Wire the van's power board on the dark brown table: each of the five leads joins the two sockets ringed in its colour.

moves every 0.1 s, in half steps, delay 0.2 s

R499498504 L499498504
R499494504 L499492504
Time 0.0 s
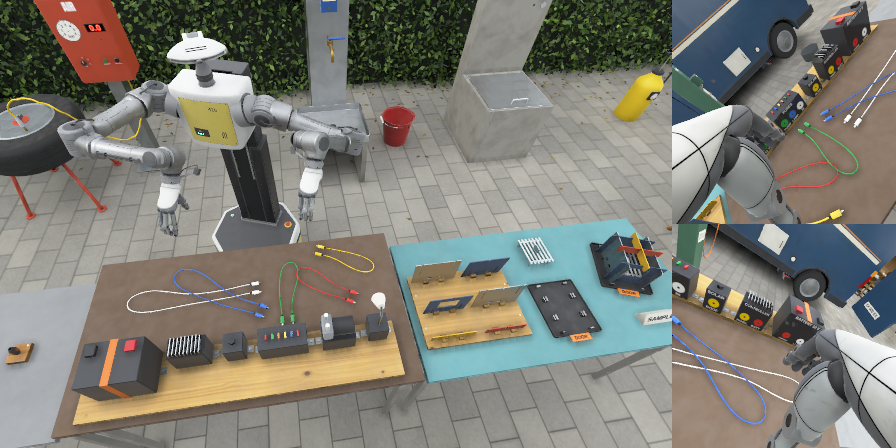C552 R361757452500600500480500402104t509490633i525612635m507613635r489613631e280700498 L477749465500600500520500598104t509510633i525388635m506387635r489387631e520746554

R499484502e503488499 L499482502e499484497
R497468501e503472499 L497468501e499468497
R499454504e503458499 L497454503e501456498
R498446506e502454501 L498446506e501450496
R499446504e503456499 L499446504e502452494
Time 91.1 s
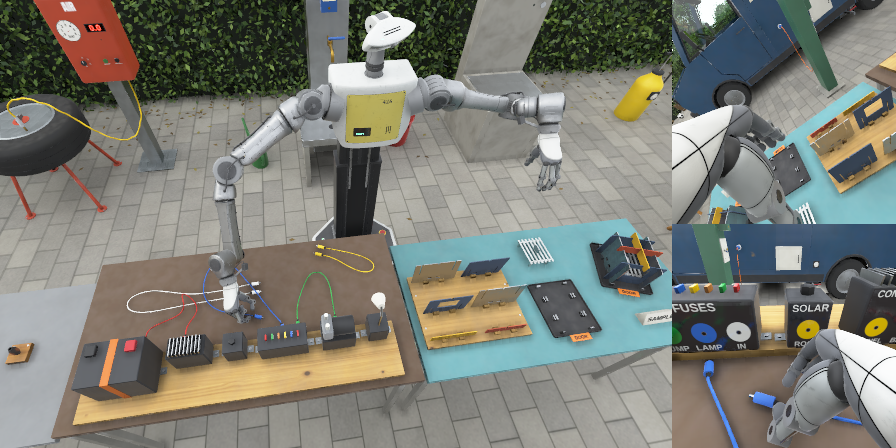C552 R424824390554584489478500402012t516531622i518571624m507547581r489543572e405730489 L677719474500600500486500599104t509510633i525388635m506387635r489387631e688716572

R508520501
R501512503
hold
hold
hold
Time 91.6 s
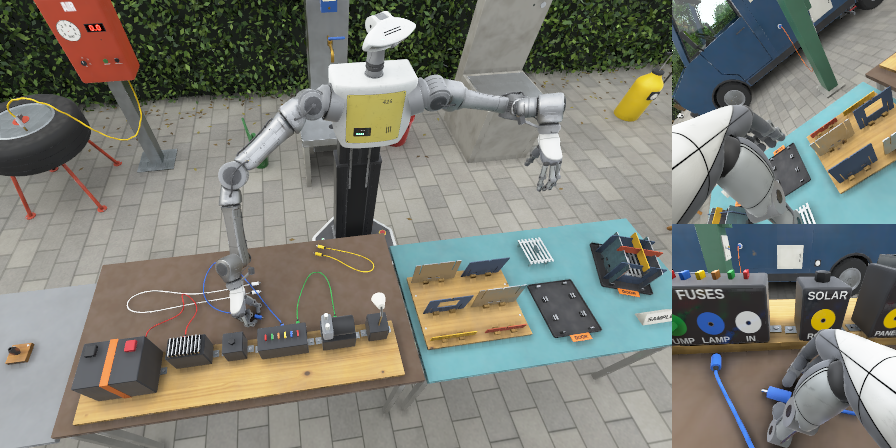C552 R428829389554584488479500402011t517531622i518570623m507547580r489543572e408734488 L677719474500600500486500599104t509510633i525388635m506387635r489387631e688716572

hold
Rt500503501i500497501
Rt501504501i501496501
Ri501496500
Rt501505500i501495500
Ri500495500
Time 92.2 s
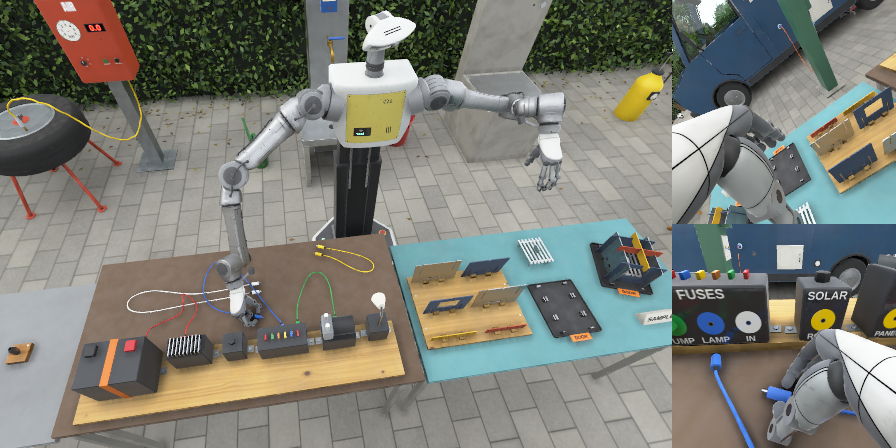C552 R428829389554584488478500402008t517534622i518568624m507547580r489543572e409735488 L677719474500600500486500599104t509510633i525388635m506387635r489387631e689716572

R501504503t501504500i500495500
Rt500504499i500495498m500500499
Rt502517493i503484491m500500497r500500497
Rt503528487i505475483m500500496
Rt503530485i506473481r500500497
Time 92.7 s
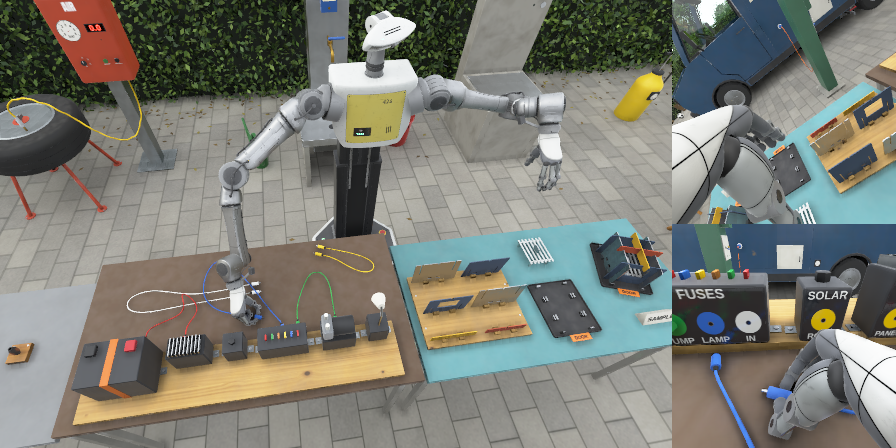C552 R428829389554584488478500402002t518537622i519563624m507547580r489543572e409735488 L677719474500600500486500599104t509510633i525388635m506387635r489387631e689716572

Rt503530485i506472481m500500497r500500497
Rt503529485m500500497r500500497
R499502502t503529485m500500497r500500497
Rt503529485m500500497r500501497
Rt503529485m500500497r500501497
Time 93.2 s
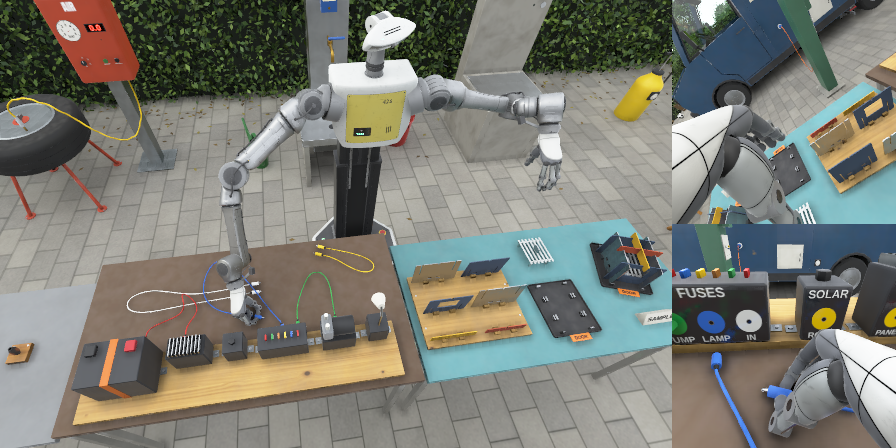C552 R428830389554584488478500402000t518540621i519562622m507547575r489544567e409735488 L677719474500600500486500599104t509510633i525388635m506387635r489387631e689716572

Rt503529485m500500497r500501497
R499498504t503529485m500500497r500501497
R499490504t503529485m500501497
R501476503500504500500t503527487i506474483r500501498
R506458502500510500500t502522490i505478487m500501498r500501498
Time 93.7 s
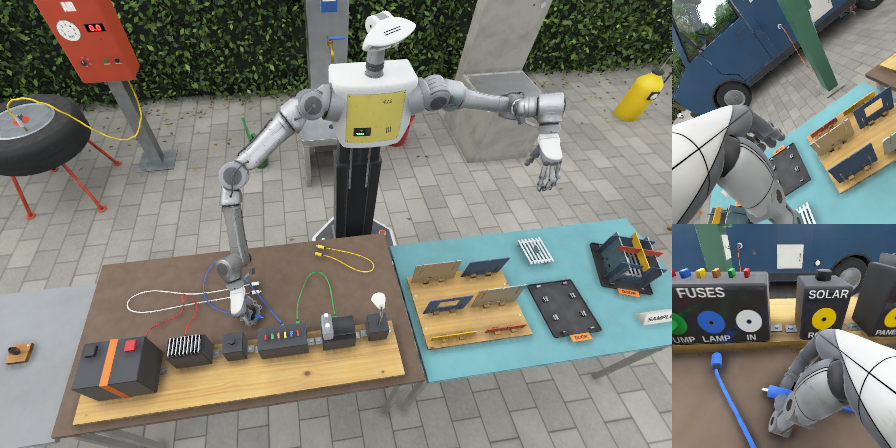C552 R428830389554584489479500402000t518540621i519562622m507547570r489545562e409735488 L677719474500600500486500599104t509510633i525388635m506387635r489387631e689716572

R516446502502520501500t501517493i503483491m500501497
R530442500503534499500t501514495i503486493m500501498r500502499
R536442501503544499500t501518493i502483490r500501500
R537442499504550500500t502521491i501480488m500500501e511552545
R539450498504554500500t502524489i501477486e523550524
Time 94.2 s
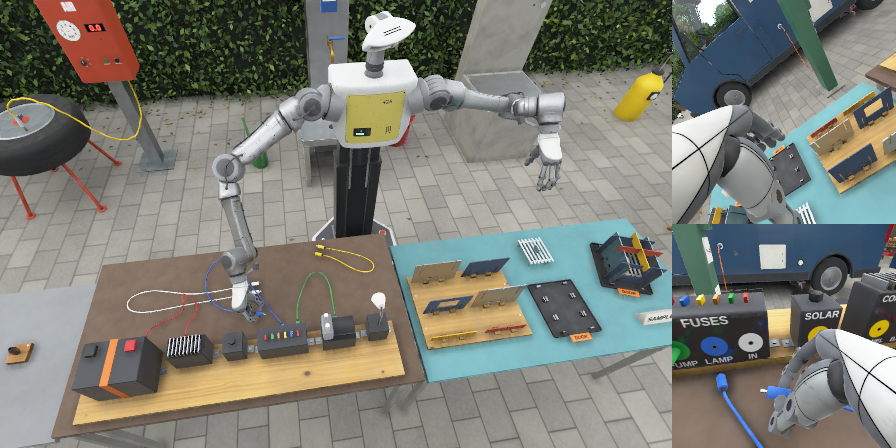C552 R431819388551584482464502407000t518539621i522562623m507549566r489547559e403735498 L677719474500600500486500599104t509510633i525388635m506387635r489387631e688716572

R542466497503556497500t503527486i501475483r500499501e538556506
R542484497503556497500t503530484i505473481m500500501e552564492
R544502497503554497500t504530484e565566480
R546516498503554497500t503530484e577566471
R546526496503556497500t504529484e588564465
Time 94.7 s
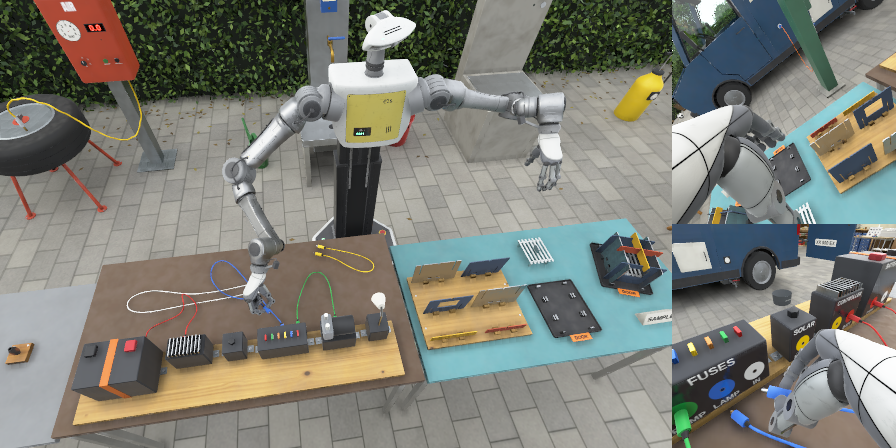C552 R441808387538584462424506436000t518540621i520562623m507549567r489546560e409749504 L677719474500600500486500599104t509510633i525388635m506387635r489387631e688716572

R545530493503552497500t504529484e595556459
R544530491503548497500t504529485e591542457
R535524486503536499500t504529485
R524518477500522500500t504529485
R514510475500512500500t503527486i505474483
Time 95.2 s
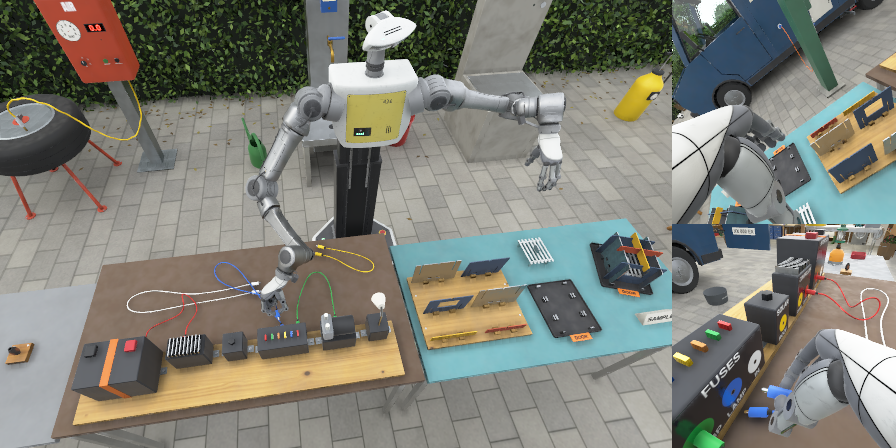C552 R451814385520585451403510479000t518540621i519562622m507549568r489546560e431764497 L677719474500600500486500599104t509510633i525388635m506387635r489387631e688716572

R507504481t502523490i504479488m500500499r500501499
R502500488t502517493i503483491m500501498r500501498
Rt501513495i502487494m500500499r500501499
Rt501513495
Rt501513495m500499501r500500501
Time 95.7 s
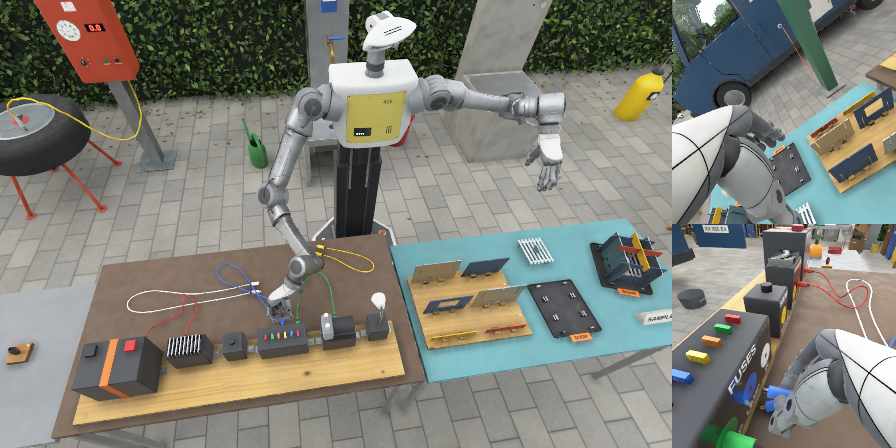C552 R454817380514585449401510490000t518539621i519562623m507549567r489547559e440765490 L677719474500600500486500599104t509510633i525388635m506387635r489387631e688716572

Rt501514495
Rt501514494
Rt501514494
R497500503t501514494
Rt501513495
Rt501513495
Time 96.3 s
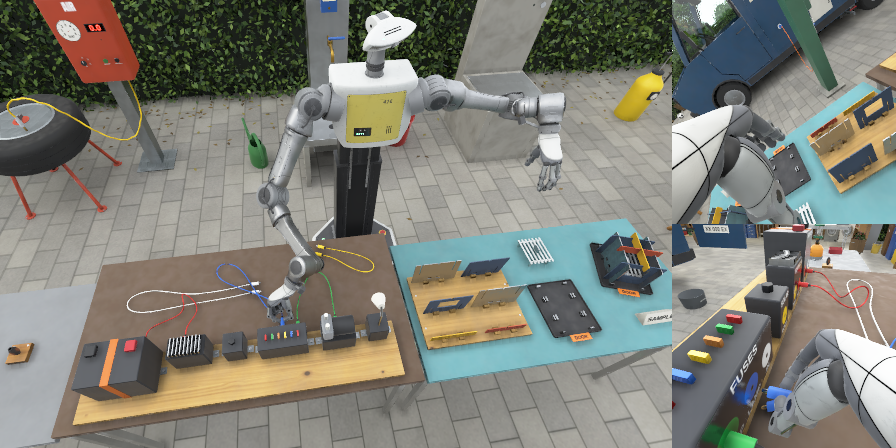C552 R454817380514585449401510490000t518539622i519563623m507549567r489547559e440765490 L677719474500600500486500599104t509510633i525388635m506387635r489387631e688716572

R497498501t501513495
Rt501513495
Rt501513495
R501496498t501513495
R503494493t501513495
R502496490t501513495
R502498490t501513495
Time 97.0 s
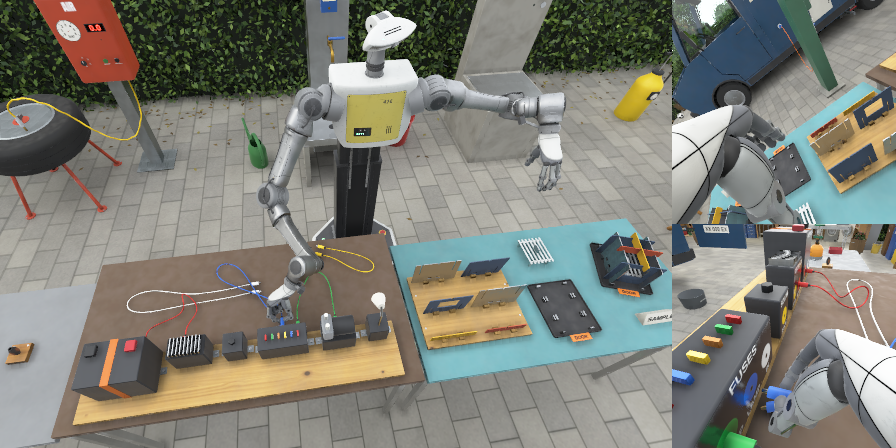C552 R454817379514585449401510490000t518539622i519563623m507549567r489547559e440765490 L677719474500600500486500599104t509510633i525388635m506387635r489387631e688716572

R501498492t501513495
R498498493t501513495
R498500493t500513495
R501500492t500513495
R502498490t500513495
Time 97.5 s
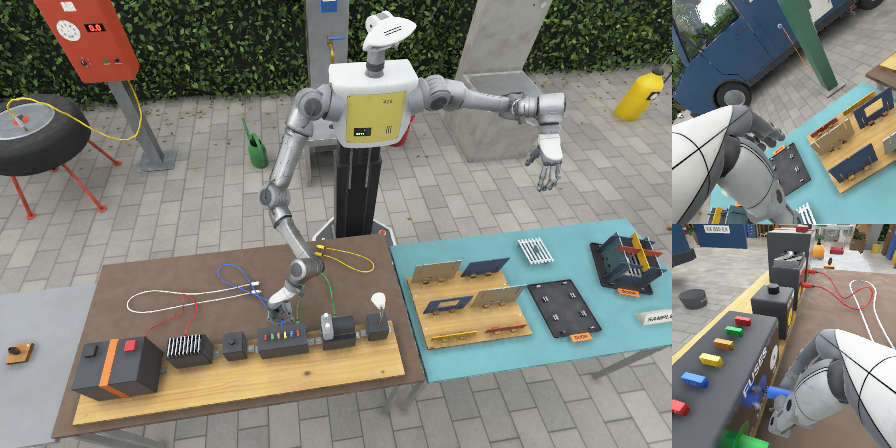C552 R455816377514585449401510490000t518539622i519563623m507549567r489547559e442764487 L677719474500600500486500599104t509510633i525388635m506387635r489387631e688716572

R501498485t500517493i503484491m500500501r500499501
R500500483t501520492i504481489
R501500481t502523490i505478487
R502500484t502526488i505476485
Rt503529485i506474482
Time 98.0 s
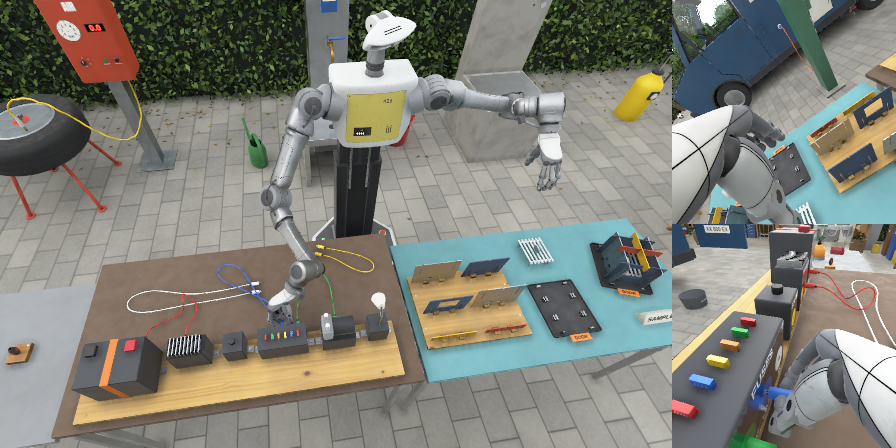C552 R455816375514585449401510490000t518539621i519562623m507549567r489547560e444764485 L677719474500600500486500599104t509510633i525388635m506387635r489387631e688716572

Rt503530485i506473481
Rt503530485
Rt502523490i504479487
R498498493t501508497i502492496
R500498496t500499500i499500500
R499496497
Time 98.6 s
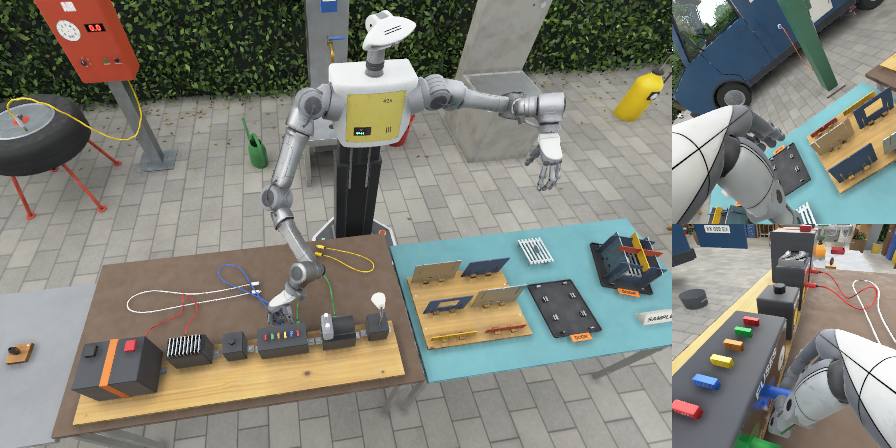C552 R455817374514585449401510490000t518539621i520562622m507549568r489546560e444764484 L677719474500600500486500599104t509510633i525388635m506387635r489387631e689716572

R499498502i499500500
Rt500499500i500500499
R498498506t500497500i500502500
R497494507t499494500i499505500m500499504r500499503
R496488509t499495501i499506501m500499506r500498506e489494500
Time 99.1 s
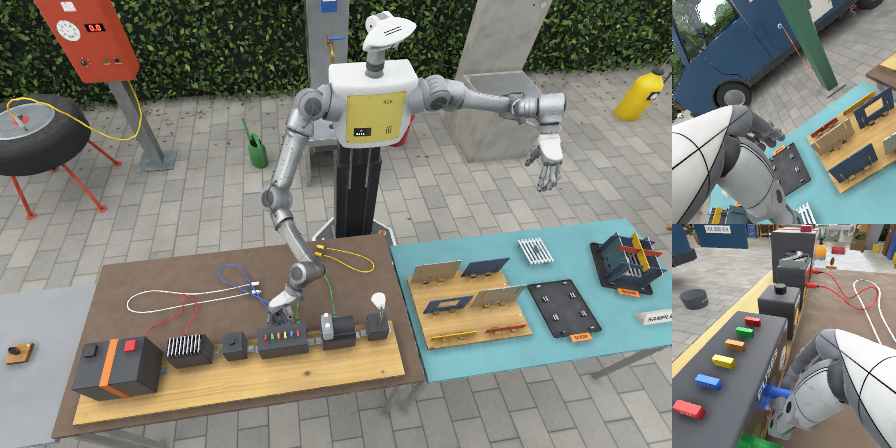C552 R456817373514585449401510490004t518537621i519565623m507549568r489546560e444764485 L677719474500600500486500599104t509510633i525388635m506387635r489387631e688716572

R493476519500498500500m500500506r500497507
R487470529500494500500m500500507r500499506
R474478541497480501500m500499506r500499505
R457488546496468505500r500500503
R446504548495456507500
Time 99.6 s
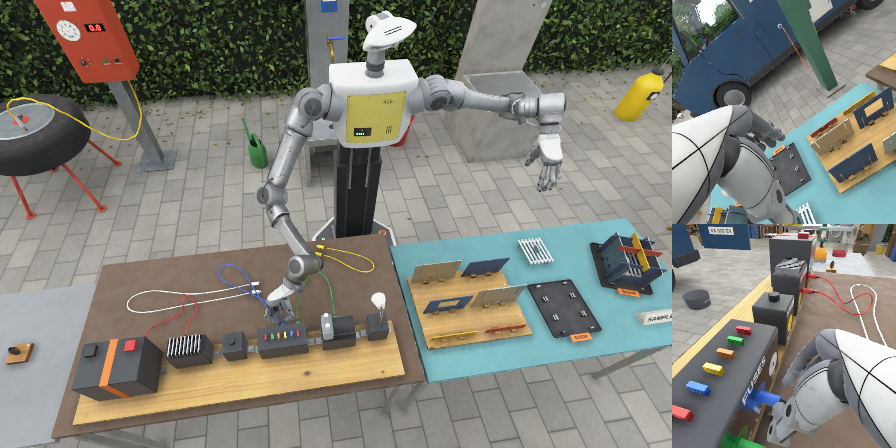C552 R454812378516585449402510486012t517531622i518571624m507548577r489544569e439763488 L677719474500600500486500599104t509510633i525388635m506387635r489387631e688716572

R439516548493448506500i500499500m500500501e404464573
R443522545493448506500e410458569
R446524542493452506500e429460559
R459532534497466503500
R471536525497480501500
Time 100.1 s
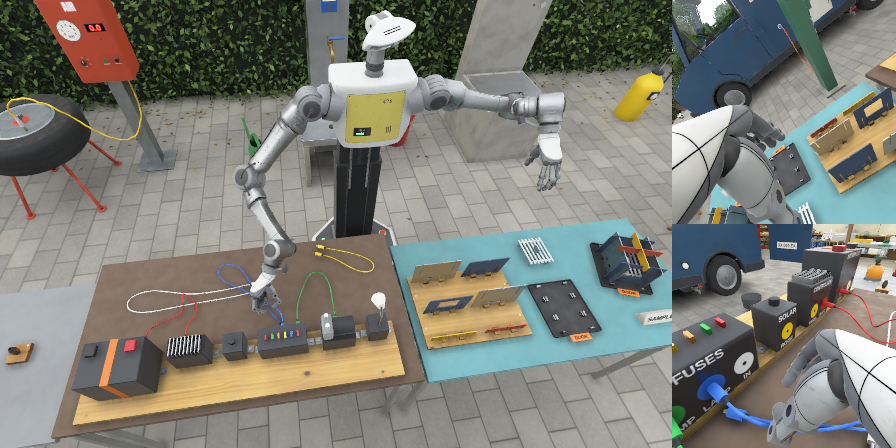C552 R440815391530584455416502446011t517531622i518570624m507547580r489543571e416757506 L677719474500600500486500599104t509510633i525388635m506387635r489387631e688716572

R484532515497490501500
R492522510
R497510503
hold
hold
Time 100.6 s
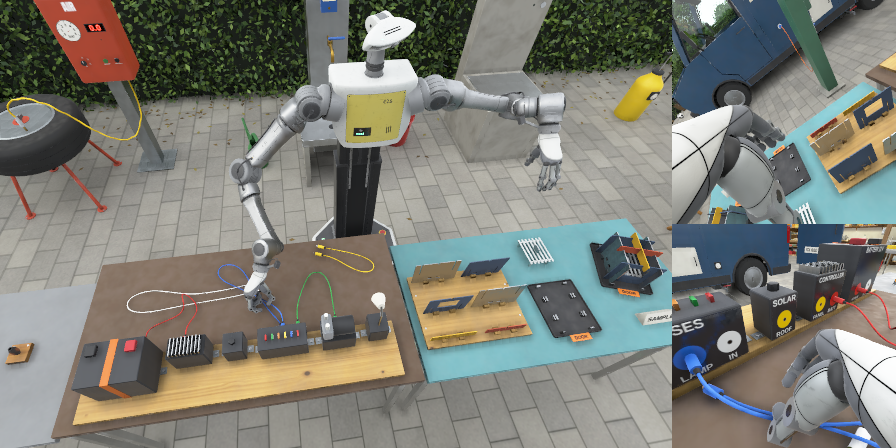C552 R435822395535584458424500435011t517531622i518570624m507547580r489543571e411755514 L677719474500600500486500599104t509510633i525388635m506387635r489387631e688716572

hold
hold
R501498503
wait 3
R506504496
R513510488
R522516482
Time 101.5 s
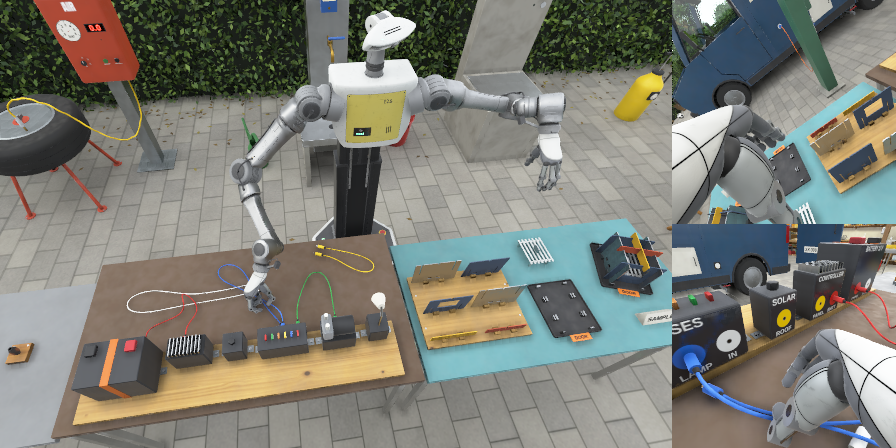C552 R435822395535584458424500435011t517531622i518570624m507547580r489543571e411755514 L677719474500600500486500599104t509510633i525388635m506387635r489387631e688716572

R524522481
R524524488
R518520492
R510516497e513508488
R506512500
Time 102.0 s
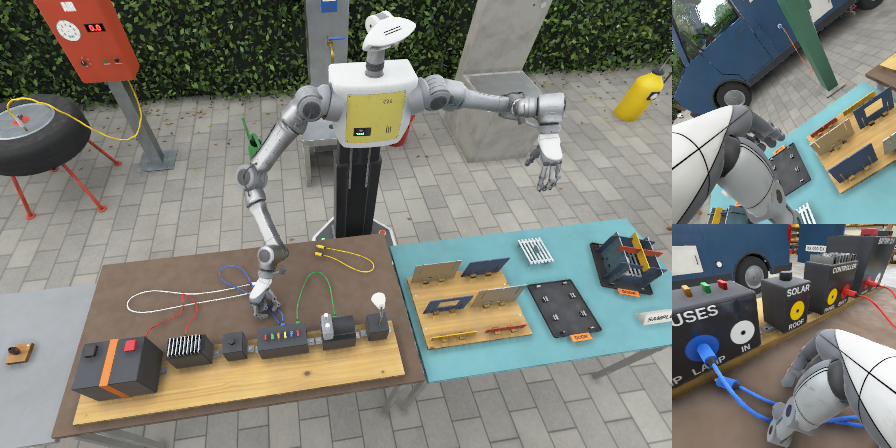C552 R441827391535584458424500435011t517531622i518570624m507547580r489543571e418760510 L677719474500600500486500599104t509510633i525388635m506387635r489387631e688716572

hold
hold
Ri500501501
Rt500499501
Rt500500501i500499501
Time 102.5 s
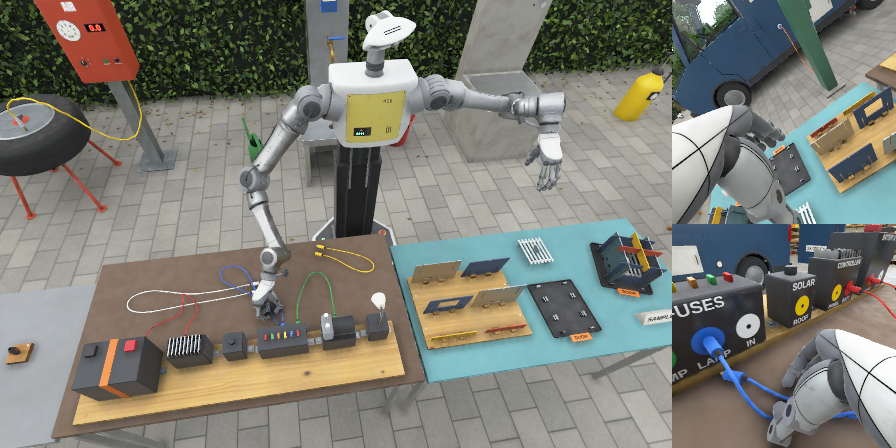C552 R442829391535584458424500435010t517532621i518570623m507547580r489543571e419761508 L677719474500600500486500599104t509510633i525388635m506387635r489387631e688716572

Rt500503501i500496501
hold
Rt500504500i500495500
Rt501504500i501495500
Rt501504500i501495500
Ri500496501
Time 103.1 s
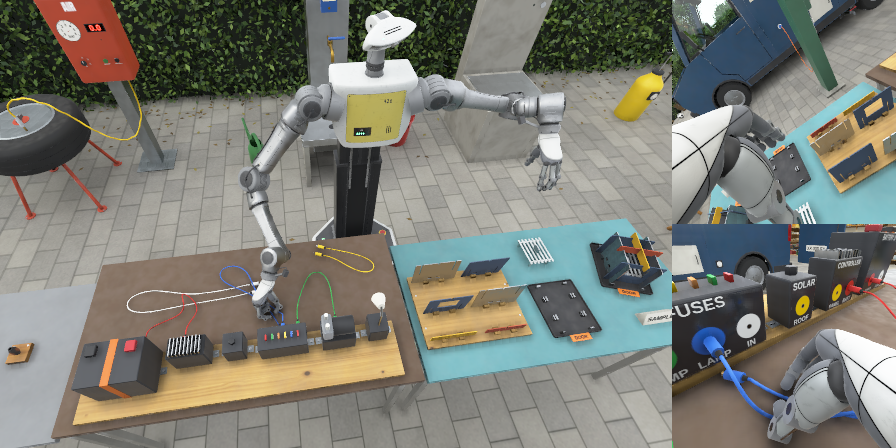C552 R443829390535584458424500435006t517534622i518566624m507547580r489543571e419761508 L677719474500600500486500599104t509510633i525388635m506387635r489387631e689716572

Rt500503501i500496501
Rt500503501i500496500
R499506502t500504501i500495500
Rt501504500i501495499
Rt501504500i501496499
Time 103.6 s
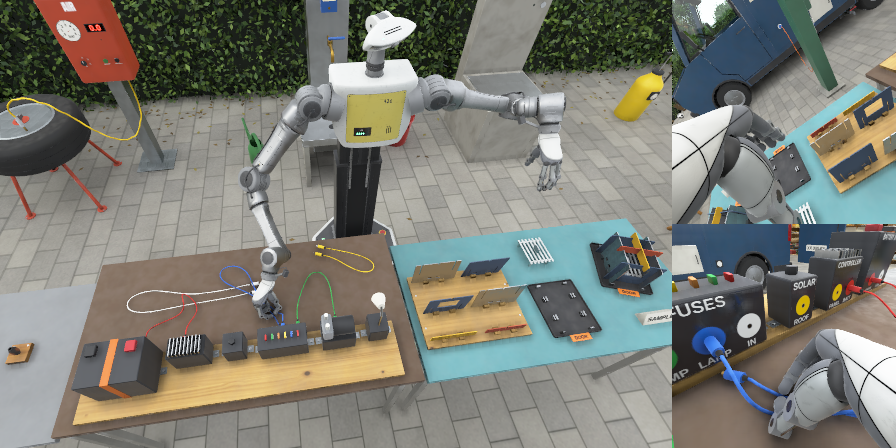C552 R443829390535584458424500435000t518538622i519558624m507547580r489543571e419761508 L677719474500600500486500599104t509510633i525388635m506387635r489387631e689716572

Rt501504500i501496499
Rt500500501i500499500
Rt501512496i502488493m500500499r500500499
Rt503524489i505478484m500500497r500500497
Rt504532482i507471475m500500496
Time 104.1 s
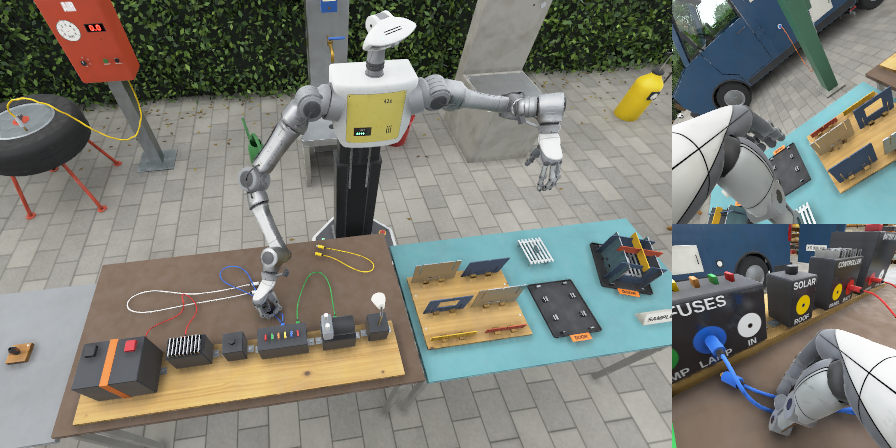C552 R443829391535584458424500435000t518541622i520555624m507547580r489543571e419761508 L677719474500600500486500599104t509510633i525388635m506387635r489387631e689716572

Rt504532482r500500497
Rt504531483m500500497r500500497
Rt504531483m500500497r500500497
Rt504531483m500500497r500500497
Rt504531483m500500497r500501497
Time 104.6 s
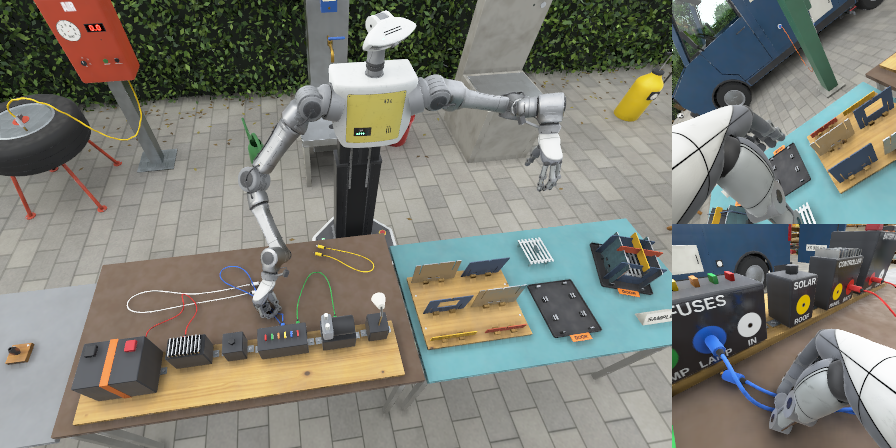C552 R443830391535584458424500435000t518542622i520554623m507547576r489544567e419761508 L677719474500600500486500599104t509510633i525388635m506387635r489387631e689716572

Rt504531483m500500497r500501497
Rt504531483m500500497
Rt504531483m500500497r500501498
R494502504t504531483m500501498
R489498507t504531483r500501499
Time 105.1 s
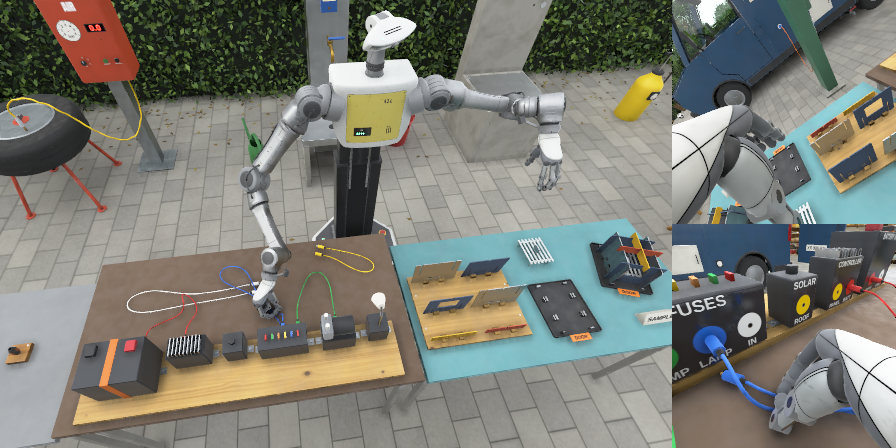C552 R443829391535584458424500435000t518542622i520554624m507547571r489544562e419761508 L677719474500600500486500599104t509510633i525388635m506387635r489387631e689716572

R474494512500496500500t504531482m499501499r500502499
R461492518500492500500t504531482
R446494518500488500500t503528485i506473478m500501499
R438496517501484498500t502524489i505477483m500501499
R434496516500484500500t502519492i504482487m500501498r500500499
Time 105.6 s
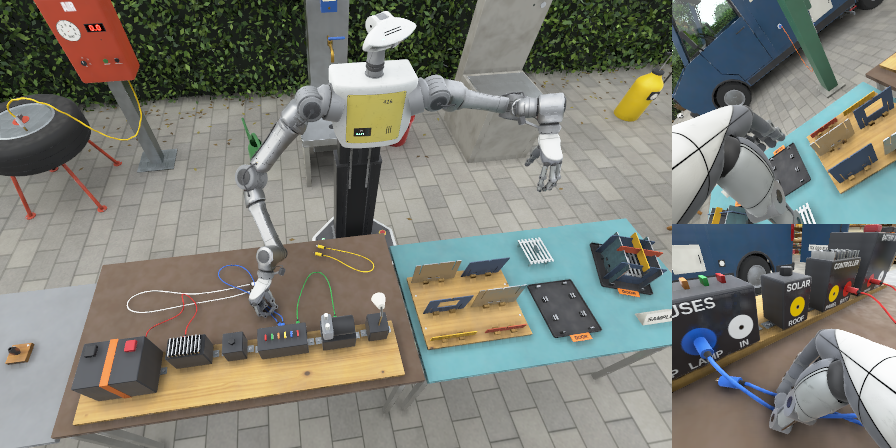C552 R438829392536584460425500433000t518542622i520554624m507548568r489547560e416759511 L677719474500600500486500599104t509510633i525388635m506387635r489387631e689716572

R441498514500486500500t501515494i503485490m500500499
R457498512498488499500t501515494
R472498507498492499500t501515494i503484490m500500501
R486498503t501515493m500500501r500500501
Rt501516493i503484489
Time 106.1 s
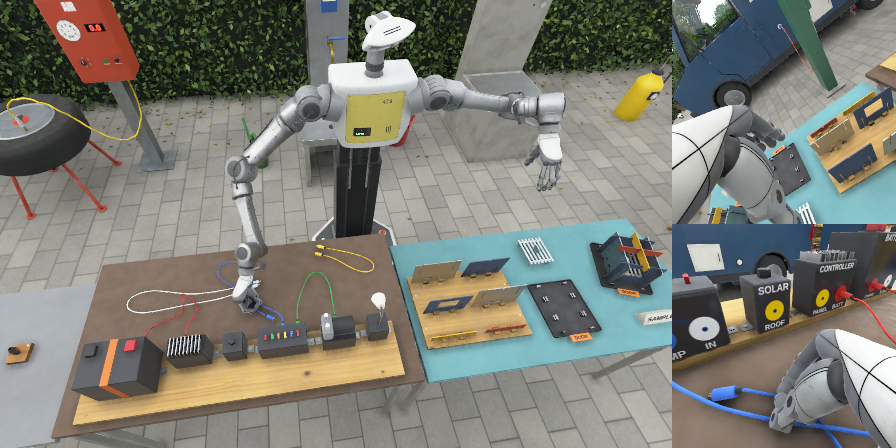C552 R424828396542584465435500424000t518543622i520554624m507549566r489547559e408751513 L677719474500600500486500599104t509510633i525388635m506387635r489387631e689716572

Rt502516493
Rt502516493
Rt502516493
Rt502516493
Rt502515493
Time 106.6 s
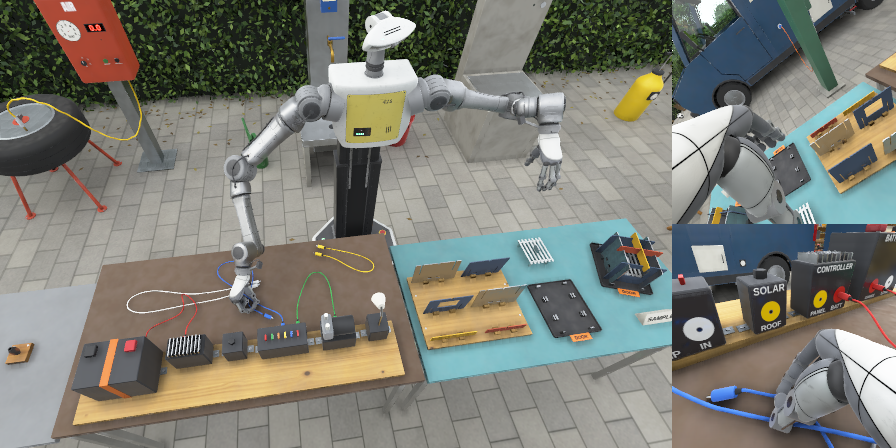C552 R422828396542584465436500423000t518543623i520555624m507549567r489547560e407751513 L677719474500600500486500599104t509510633i525388635m506387635r489387631e689716572

Rt501509495i502491493m500499503r500498502
Rt499498498i499505497m500499504r500499505
Rt498490499i497514499m500500509r500497508
Rt498488500i495516501m500500506r500499506
Rm500500507r500499506
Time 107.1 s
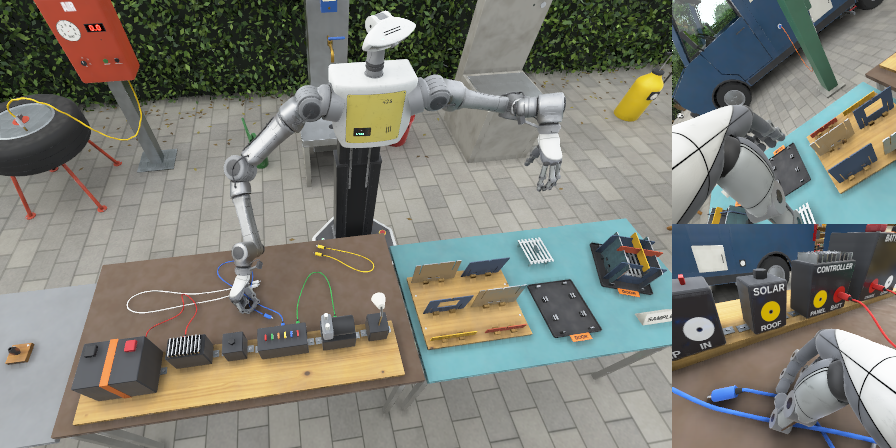C552 R422828396542584465436500423000t518542621i521557622m507548571r489546564e407751513 L677719474500600500486500599104t509510633i525388635m506387635r489387631e689716572

Rt499496501i499504501m500500502r500499504
Rm500500502
Rm500500502
Rt500501500
R499498502m500499501
R499490502m500499501
R501482503500498500500
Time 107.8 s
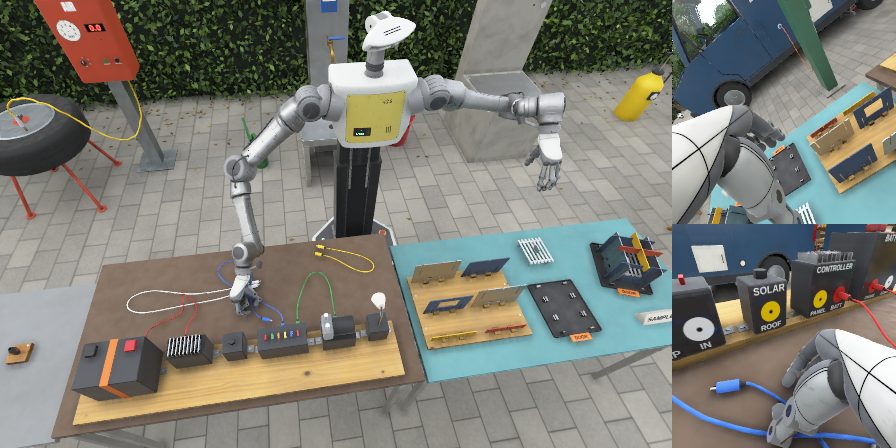C552 R422828396542584465436500423013t516531623i518571624m507548579r489543571e407751513 L677719474500600500486500599104t509510633i525388635m506387635r489387631e689716572

R505476498500492500500
R514474492500482500500
R525480484500470500500
R531488480500462500500
R526492482500466500500
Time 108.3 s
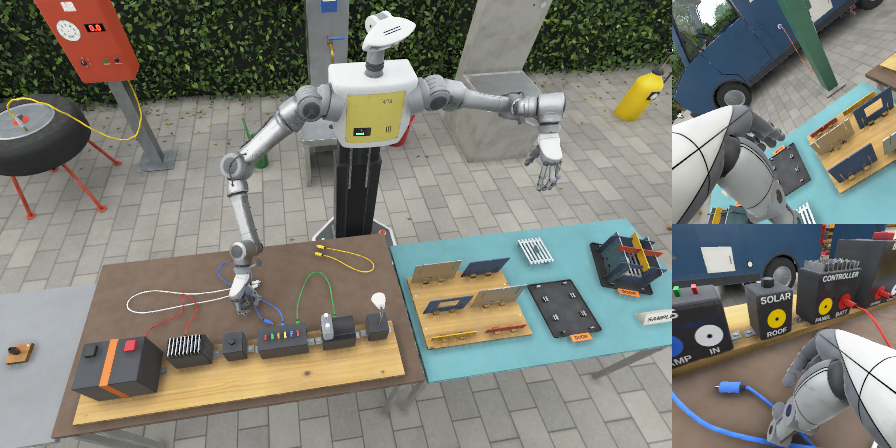C552 R424824396544584468441500419011t516531622i518571624m507547580r489543571e404746512 L677719474500600500486500599104t509510633i525388635m506387635r489387631e689716572

R517494489500476500500
R508496496
R502496501500496500500
hold
hold
